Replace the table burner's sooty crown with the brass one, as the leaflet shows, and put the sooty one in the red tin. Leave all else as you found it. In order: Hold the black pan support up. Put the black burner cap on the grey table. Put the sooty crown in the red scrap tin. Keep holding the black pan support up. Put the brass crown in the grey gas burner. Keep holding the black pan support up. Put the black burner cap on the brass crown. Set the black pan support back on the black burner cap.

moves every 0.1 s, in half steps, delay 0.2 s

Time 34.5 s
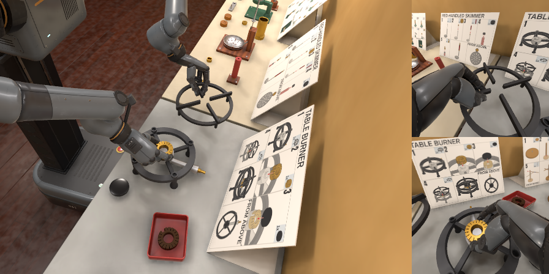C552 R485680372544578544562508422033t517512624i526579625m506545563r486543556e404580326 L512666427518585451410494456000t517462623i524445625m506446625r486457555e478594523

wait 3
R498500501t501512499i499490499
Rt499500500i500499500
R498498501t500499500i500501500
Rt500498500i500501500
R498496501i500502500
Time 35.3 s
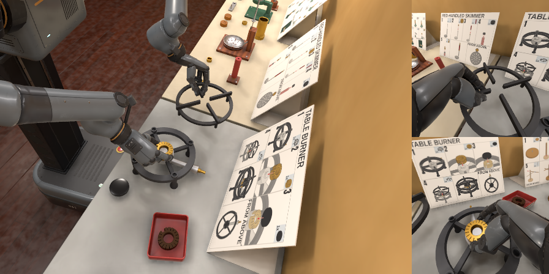C552 R485681372545578544562508422035t516510624i527580625m506545563r486543556e403581326 L512666427518585451410494456000t517462623i524445625m506446625r486457555e478594523

R498492501t500498500i500502500
R497474499500504500500t501493500i501509500m500499504r500499504
R496454498500508500500i501508500m500498507r500498506
R492434488499520498500t500496500m500498507r500498507
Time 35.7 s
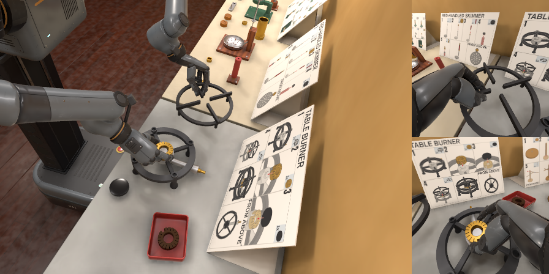C552 R485679372545578544562508422039t516508624i527582625m506545563r486543557e402581326 L512666427518585451410494456000t517462623i524445625m506446625r486457555e478594523

R485424481501530497500i500501500m500500506r500499505
R479424473501534497500m500501505r500500504
R476426465501536497500
R473430460501538497500r500500502
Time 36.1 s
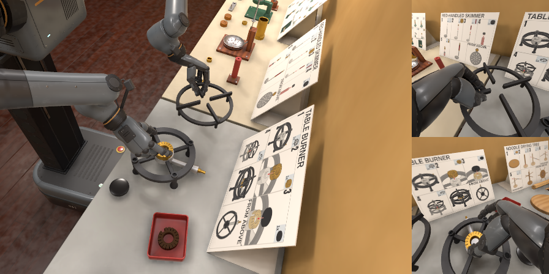C552 R484665368553577535547508412047t517503624i527589625m506543572r487540564e395576325 L512666427518585451410494456000t517462623i524445625m506446625r486457555e478594523

R465436456502538499500
R454450451501538497500
R447466451499536498500
R452492465499530498500
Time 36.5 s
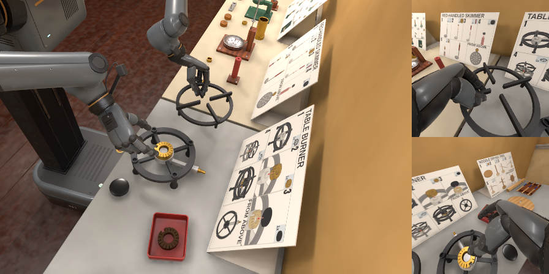C552 R477650359562576519521508403047t517503624i527589625m506544574r487540567e383572325 L512666427518585451410494456000t517462623i524445625m506446625r486457555e478594523

R461514478499524498500
R467526487500520500500e513496501
R466534489502522499500e531482503
R461550495501528497500
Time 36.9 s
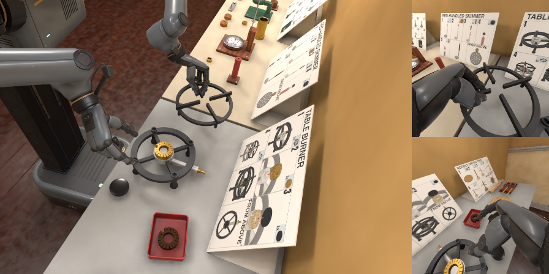C552 R467650351565575506500507400047t517503624i527589625m506544574r487540567e375573325 L512666427518585451410494456000t517462623i524445625m506446625r486457555e478594523

R457568501499536498500
R460578505499538498500
R466580511499538498500
R469580514500538500500
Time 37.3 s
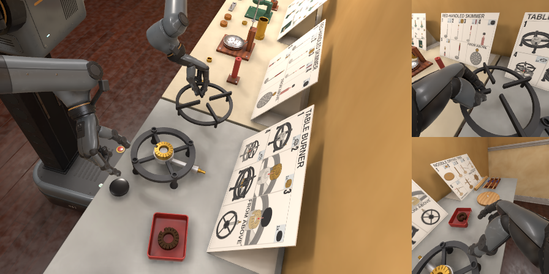C552 R459662350567574491478508403047t517503624i527589625m506544574r487540567e389571326 L511666427519585451410494456000t517462623i524445625m506446625r486457555e478594523

R472574516500534500500
R479560515502528499500
R483544511502520499500e540542516
R489522505500510500500e522520511
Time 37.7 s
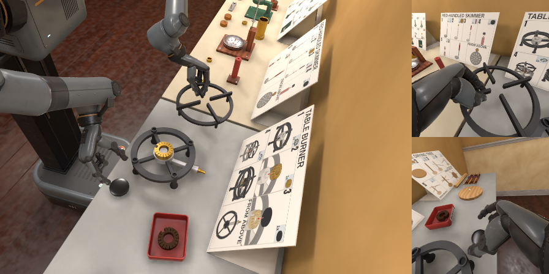C552 R453679353563573474453509412047t517503624i527589625m506544574r487540567e414582330 L512666427518585451410494456000t517462623i524445625m506446625r486457555e478594523

hold
hold
hold
hold
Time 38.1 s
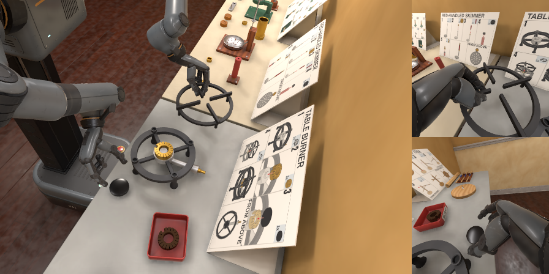C552 R451683353561573470447509415047t517503624i527589625m506544574r487540567e420588332 L512666427518585451410494456000t517462623i524445625m506446625r486457555e478594523

R507514488
R511530478
R510544479
R508550483
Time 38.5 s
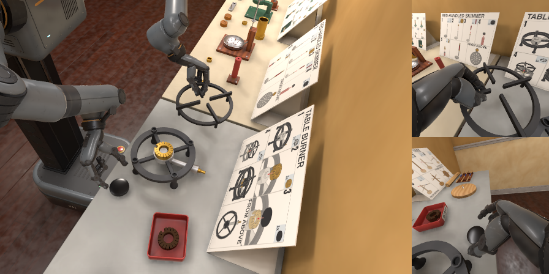C552 R452686352561573470447509415047t517503624i527589625m506544574r487540567e420588332 L512666427518585451410494456000t517462623i524445625m506446625r486457555e478594523

R503542491
R499528498
R498514501
hold
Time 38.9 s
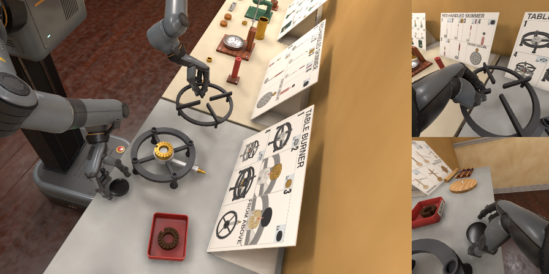C552 R454695349561573470448509415047t517503624i527589625m506544574r487540567e421594333 L512666427518585451410494456000t517462623i524445625m506446625r486457555e478594523

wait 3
Rt500504500i499496500
hold
hold
Rt500503500i499496500
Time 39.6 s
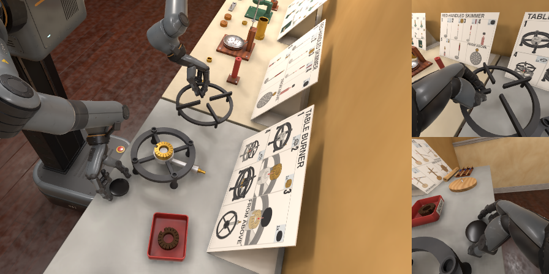C552 R454696349561573470448509415046t517504624i527588625m506544574r487540567e422595333 L512666427518585451410494456000t517462623i524445625m506446625r486457555e478594523

Rt500503500
Ri499496500
Rt500502500i499495500
Rt500502500
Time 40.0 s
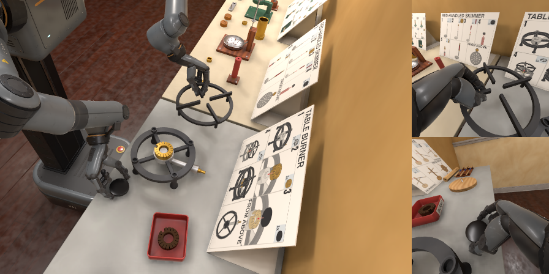C552 R454696349561573470448509415037t517509624i527582625m506544574r487540567e422595333 L512666427518585451410494456000t517462623i524445625m506446625r486457555e478594523

Rt500502500i500501500
Rt500501500i500497500
Rt500507500i499490499m500500498r500500498
Rt501514499i499484497m500500497r500500497
R498490501t501517499i499484497
R498474501t502519498i499483497m500500497r500500497
R491460511499498498500m500500497r500500497
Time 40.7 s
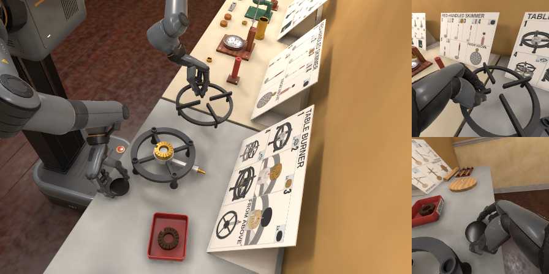C552 R454696349561573470448509415035t516510624i526578625m506544573r487540565e422595333 L512666427518585451410494456000t517462623i524445625m506446625r486457555e478594523

R475452534499492498500m500500497
R466448553500488500500t504518498m500500497r500500497
R470442562500488500500
R488438567500486500500i499482497m500500497r500501497e526478521
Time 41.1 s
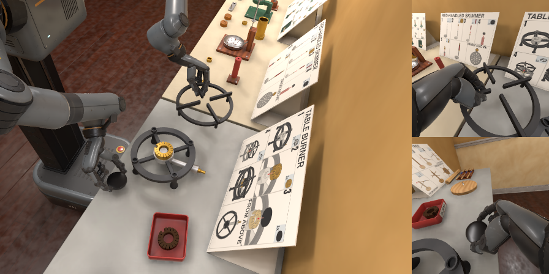C552 R451689352562573472450509414033t515511624i526578625m506544569r487540561e420591332 L512666427518585451410494456000t517462623i524445625m506446625r486457555e478594523

R514438566500486500500e545460537
R541446557499486498500t504517498m500500497r500501498e542458537
R565456545499486498500e528466530
R581468530500486500500e515472521
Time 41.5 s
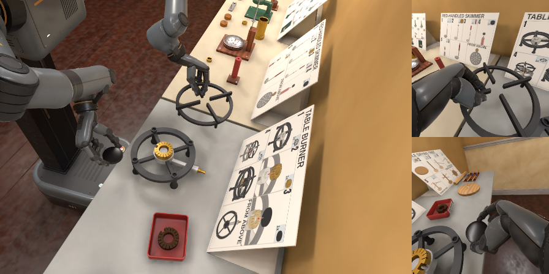C552 R449676366564573478459509409033t515511624i526578625m506544566r487541558e426585337 L512666427518585451410494456000t517462623i524445625m506446625r486457555e478594523

R587478518502486499500m500501499r500501499e509476516
R592488510502486499500
R591498506500486500500
R576508501500488500500
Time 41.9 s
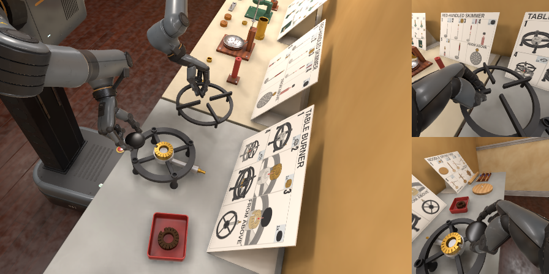C552 R466669374567573485469509405033t516511624i526578625m506544564r487542557e430579342 L512666427518585451410494456000t517462623i524445625m506446625r486457555e478594523

R552518498502490499500
R525518497
R506510498
R498500501499498498500
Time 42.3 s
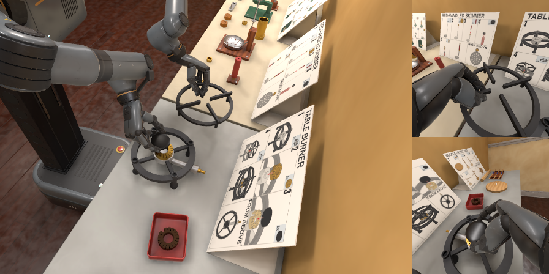C552 R483671374567573491477509403034t516511624i526578625m506545563r486543556e433579344 L512666427518585451410494456000t517462623i524445625m506446625r486457555e478594523

hold
R498498501
hold
hold
